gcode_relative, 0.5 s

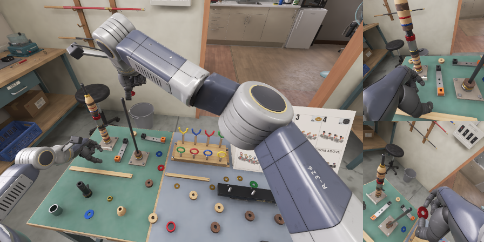R 558 243 355, -2 6 -100, 97 23 0, 15, tips 16 26 107, 17 67 109, 6 45 63, -10 43 56, -22 42 51. L 488 411 87, 20 -43 -88, -91 -42 0, 27, tips 15 -18 125, 15 -76 125, 6 -43 74, -10 -40 66, -21 -39 60. Base. Head 8 42. Camera 116 14 660, 74 10 -67, 13 -99 0

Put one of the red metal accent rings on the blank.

T1 G91 G1 X-10.9 Y27.9 Z-4.0 A0.0 B0.0 C0.0 S0.5
T2 G91 G1 X0.0 Y0.0 Z0.0 A0.0 B0.0 C0.0 S27.1
